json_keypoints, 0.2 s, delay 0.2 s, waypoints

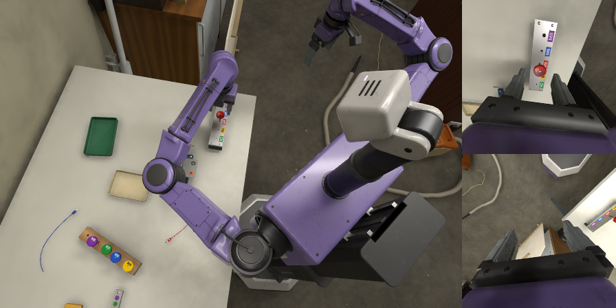R 367 -336 269, 0 0 -100, 0 100 0, 94. L 473 -18 127, -1 0 -100, -80 -60 0, 52. Base. Camera 110 334 949, 24 -30 -92, -66 -74 7
{"right": {"points": [367.0, -336.4, 388.7, 367.0, -393.3, 268.6, 366.9, -279.3, 268.7]}, "left": {"points": [473.7, -18.1, 247.2, 444.2, -39.5, 127.3, 501.7, 3.7, 127.1]}, "base": [0.0, 0.0, 0.000]}

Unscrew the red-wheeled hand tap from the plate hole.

{"right": {"points": [366.8, -336.2, 388.8, 366.8, -393.2, 268.8, 366.9, -279.2, 268.8]}, "left": {"points": [473.7, -18.0, 244.5, 444.9, -39.3, 124.5, 502.8, 3.4, 124.6]}, "base": [-0.1, 0.0, -0.001]}
